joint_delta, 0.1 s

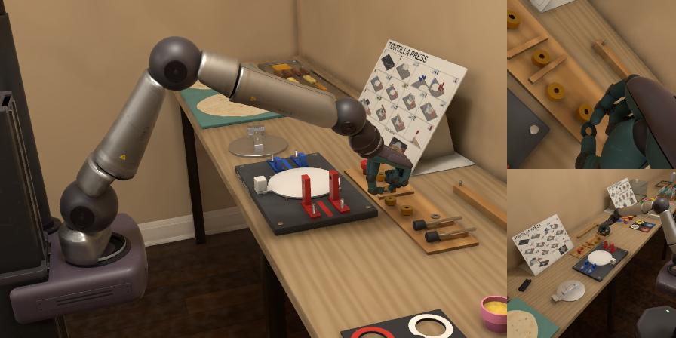R joints 17 37 9 77 17 33 -36, 690 -64 71, 0 0 -100, 98 22 0, 6, tips 18 31 107, 18 61 109, 6 44 65, -10 42 57, -22 41 52. Torso joints 581. Base. Camera 118 -1224 682, 21 90 -39, 96 -26 -7

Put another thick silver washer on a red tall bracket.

R459409483637492442553494t500502498i501495498m500500501r500500500l500500500 B500500500
